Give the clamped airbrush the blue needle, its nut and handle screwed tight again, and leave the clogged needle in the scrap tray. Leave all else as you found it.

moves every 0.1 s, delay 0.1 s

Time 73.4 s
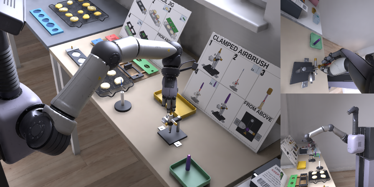C537 R526707502500600500484500401007t513529604i520546605m505550605r492534555e473640481

R499499500500493500500t500506499i499499499m500498499r500500499
R499499501500478500500r500500498
R498498500500462500500
R498498500500447500500r500500498e474467487
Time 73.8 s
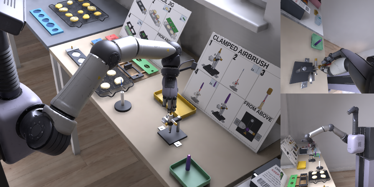C537 R526707502500600500498500400005t513531604i519546605m505549605r492534554e470637481

R498498499500439500500i500498500m500498500r500500498
R498498500500434500500t500505498i500497499r500500498
R498498499500433500500t500506498m500498499r500500498e479466467
R497499499500433500500t500507498m500498499r500500498
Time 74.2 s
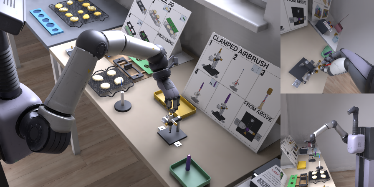C537 R526707502500600500564500424004t513530604i520545605m505548605r492534552e461624473

R497499499501433500500t500508497r500500498e494474456
R498499499501433500500r500500498
R498499499501433500500r500501498e513486446
R498499499500433500500t499507498i499497499m500497499
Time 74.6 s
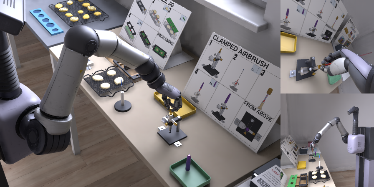C537 R525707502500600500600500493003t514531604i520545605m505548605r492534549e461617458

R499499499500435500500r500501498
R499499499501439500500
R500499499501442500500
R500499500501444500500t499504499r500501500
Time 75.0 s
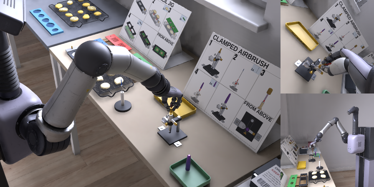C537 R525707502499600499577501564003t513532604i520545605m506549605r492536547e477624429

R500499499501444499500t500503499i500498499r500500501e551585434
R500499499501442499500i500499500m499497498
R501499497501440500500r500499501
R501499498501437500500t499506498r500500501
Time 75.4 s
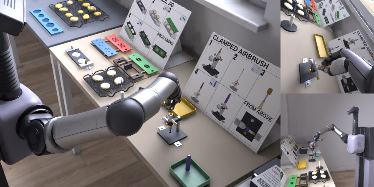C537 R525707502500600499520501598003t513531604i520544604m505548605r492536548e493650413

R501499499501434500500t499506498i499498499m500496498
R501499500501436500500r500501499
R500499501501442500500t498504499i499496499m500495498
R500498502501456501500
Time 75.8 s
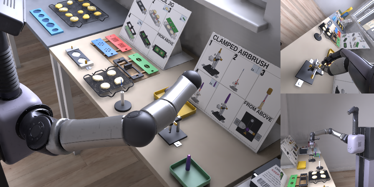C537 R526707501500600499448501585002t514533604i520545605m505549605r492536548e498656425

R499497501501474500500
R499497501500489500500
Rt499506498m500494498
hold
